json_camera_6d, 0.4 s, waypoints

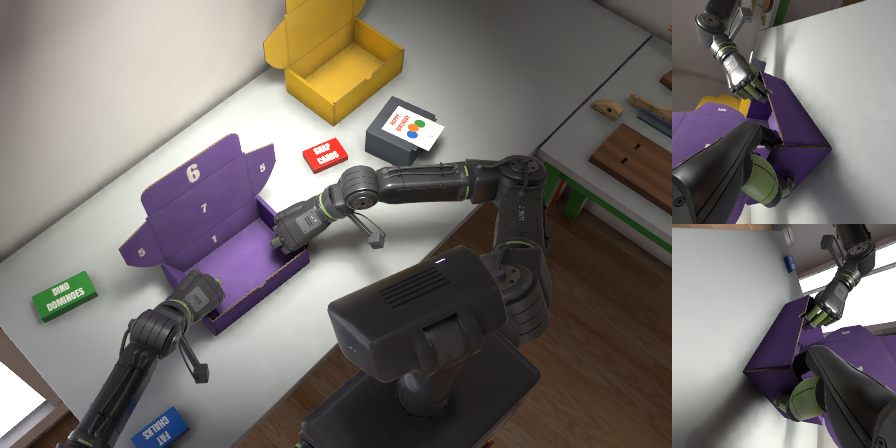R -98 29 1386, -37 13 92, -75 54 -38, 3, tips 13 34 124, 24 52 123, 6 53 123, -11 44 56, -22 42 51. L -262 147 1311, -31 11 94, -74 59 -32, 20, tips 11 -27 123, 23 -63 123, 6 -61 122, -10 -43 57, -22 -42 51. Base. Camera 1234, 0 -52 -85
{"right": {"position": [-0.098, 0.029, 1.386], "rotation": [0.549, 0.830, 0.100, -0.751, 0.543, -0.376], "gripper": 0.003, "thumb": [0.013, 0.034, 0.124], "index": [0.024, 0.052, 0.123], "middle": [0.006, 0.053, 0.123], "ring": [-0.011, 0.044, 0.056], "little": [-0.022, 0.042, 0.051]}, "left": {"position": [-0.262, 0.147, 1.311], "rotation": [0.590, 0.801, 0.105, -0.744, 0.589, -0.316], "gripper": 0.020, "thumb": [0.011, -0.027, 0.123], "index": [0.023, -0.063, 0.123], "middle": [0.006, -0.061, 0.122], "ring": [-0.010, -0.043, 0.057], "little": [-0.022, -0.042, 0.051]}, "base": [0.000, 0.000, 0.000]}

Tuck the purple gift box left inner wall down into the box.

{"right": {"position": [-0.098, 0.036, 1.394], "rotation": [0.553, 0.829, 0.082, -0.749, 0.538, -0.386], "gripper": 0.000, "thumb": [0.020, 0.075, 0.103], "index": [0.020, 0.040, 0.117], "middle": [0.005, 0.041, 0.116], "ring": [-0.010, 0.043, 0.056], "little": [-0.022, 0.042, 0.052]}, "left": {"position": [-0.256, 0.142, 1.311], "rotation": [0.588, 0.804, 0.091, -0.751, 0.584, -0.308], "gripper": 0.006, "thumb": [0.019, -0.061, 0.109], "index": [0.022, -0.057, 0.121], "middle": [0.005, -0.055, 0.119], "ring": [-0.010, -0.042, 0.057], "little": [-0.022, -0.042, 0.051]}, "base": [0.000, 0.000, -0.001]}
